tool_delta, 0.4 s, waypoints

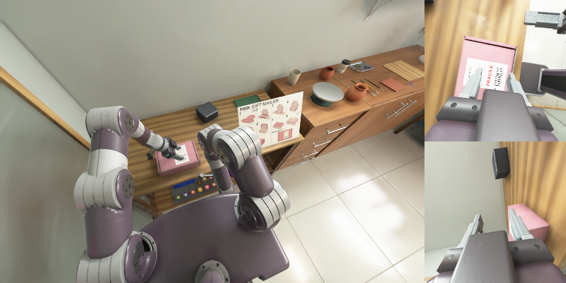R -16 737 428, -35 14 93, 9 99 -12, 60. L -177 756 430, 46 87 17, 33 1 -95, 56. Base. Head -20 56. Camera 1639, 0 83 56, 100 0 0

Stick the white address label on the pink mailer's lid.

R500500499 L468516431499500500515 B500500500 E500500
